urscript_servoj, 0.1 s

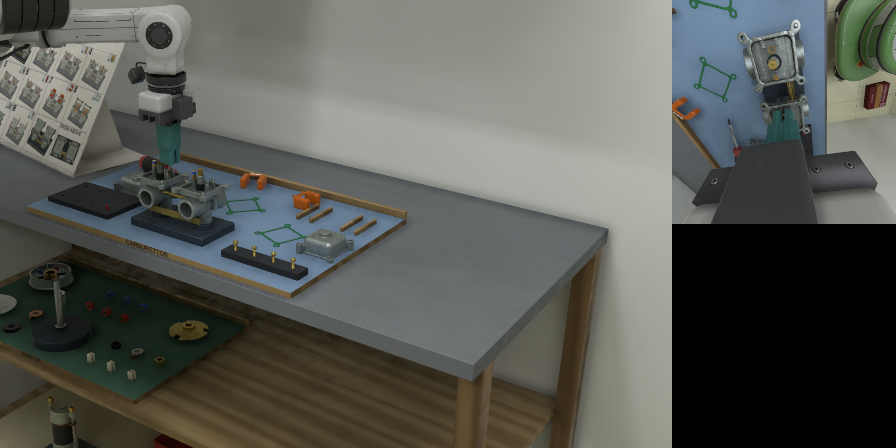R joints -68 73 100 129 -71 -94 29, 624 9 144, 0 0 -100, -100 2 0, 4. Torso joints 534. Base. Camera -581 -1080 705, 78 48 -39, 53 -85 2
servoj([-1.1872, 1.2724, 1.7374, 2.2547, -1.2397, -1.6348, 0.5047])
rq_move(245)
set_torso([0.534])
set_base([0.000, 0.000, 0.0000])

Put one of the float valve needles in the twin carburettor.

servoj([-1.1913, 1.2700, 1.7436, 2.2546, -1.2338, -1.6312, 0.5069])
rq_move(255)
set_base([0.000, 0.000, -0.0002])
